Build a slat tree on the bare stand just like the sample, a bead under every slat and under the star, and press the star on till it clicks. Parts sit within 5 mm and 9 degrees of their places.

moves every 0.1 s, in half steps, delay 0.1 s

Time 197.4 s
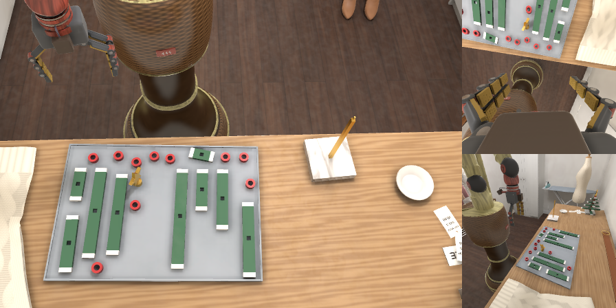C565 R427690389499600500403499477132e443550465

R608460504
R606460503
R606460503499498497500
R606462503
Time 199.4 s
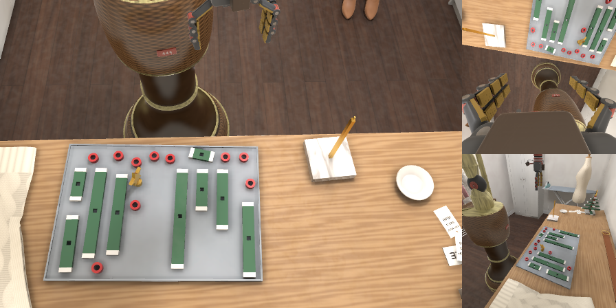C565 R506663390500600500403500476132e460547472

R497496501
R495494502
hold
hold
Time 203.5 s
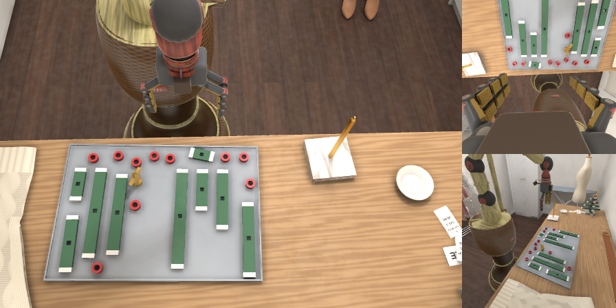C565 R482693365500600500400500497132e455576455

R497538503e502544495
R497538503e502544495
R499538502e502544495
R499540502e503544493
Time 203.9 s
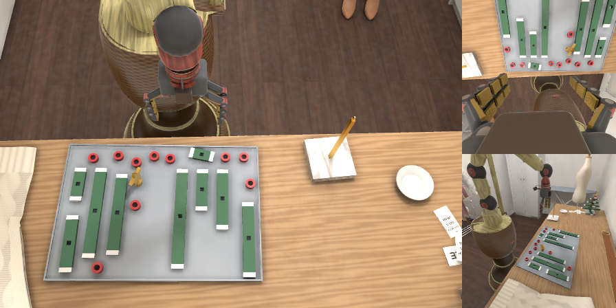C565 R482702365500600500400500497132e455585455

R497540501e503544493
R497538503e501544494
R497540503e502544495
R498540504e502544495
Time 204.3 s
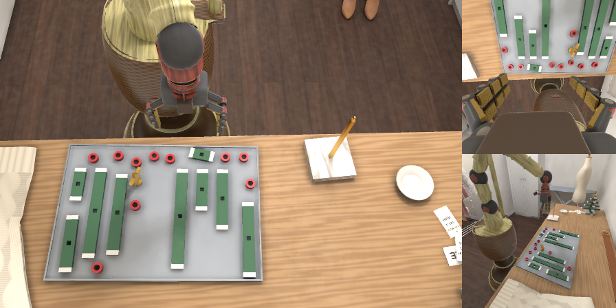C565 R482711365500600500400500497132e455594455

R498538504e502544495
R497536501e502544495
R497536501e502544495
R497534501e502542496
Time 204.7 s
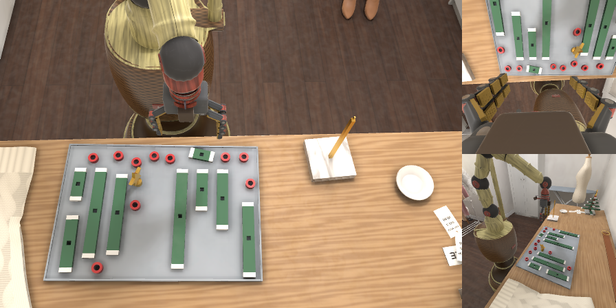C565 R482719365500600500400500497132e455603455

R498526504e501538498
R498514504e501526498
hold
hold
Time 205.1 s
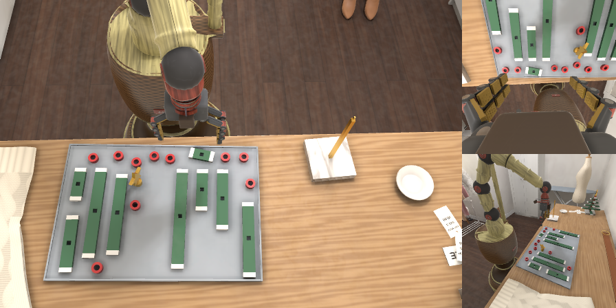C565 R482724366500600500400500497132e455608456

hold
R497500501
hold
R501500503500500500460
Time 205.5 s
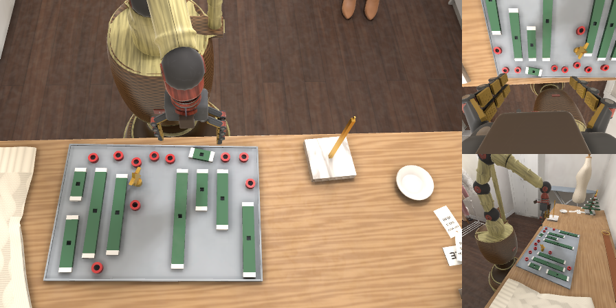C565 R482725365500600500400500497132e455608455

R515508507498500499460
R534518508494500499460
R555530514485500500500
R571542516475500498500
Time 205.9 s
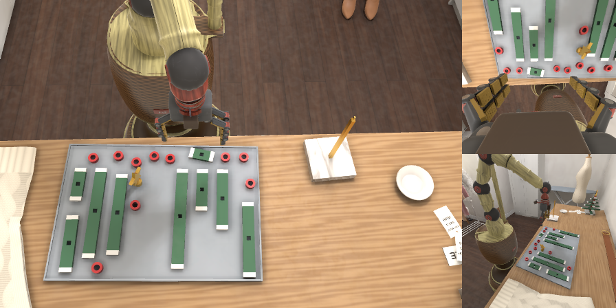C565 R487727366500600497400500497132e457609456

R579548520469500497500
R579552520467498496460
R578556517465498495460
R576558516467500496460
